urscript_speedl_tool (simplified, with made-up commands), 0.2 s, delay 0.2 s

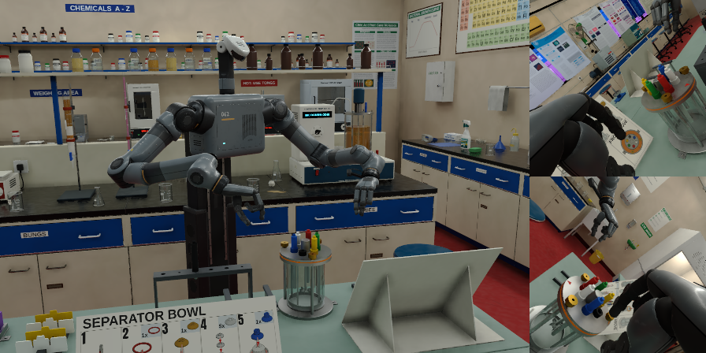R -39 416 1410, 35 92 -17, 93 -32 15, 17, tips 16 23 124, 26 69 125, 6 43 75, -13 40 67. L 333 449 1590, -13 94 -32, 33 35 88, 19, tips 16 -22 123, 26 -71 125, 6 -44 74, -13 -41 66. Base. Camera 730, 0 20 98, 100 2 0

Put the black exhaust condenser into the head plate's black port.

right: speedl(in_tool([-0.030, -0.154, -0.034, 0.28, -0.04, 0.64]), a=5)
right: rq_move(210)
right: set_thumb([0.000, 0.000, 0.000])
right: set_index([0.000, 0.000, 0.000])
right: set_middle([0.000, 0.000, 0.000])
right: set_ring([0.000, 0.000, 0.000])
left: speedl(in_tool([0.000, 0.000, 0.000, 0.00, 0.00, 0.00]), a=5)
left: rq_move(205)
left: set_thumb([0.000, 0.000, 0.000])
left: set_index([0.000, 0.000, 0.000])
left: set_middle([0.000, 0.000, 0.000])
left: set_ring([0.000, 0.000, 0.000])
set_base([0.000, 0.000, 0.00])
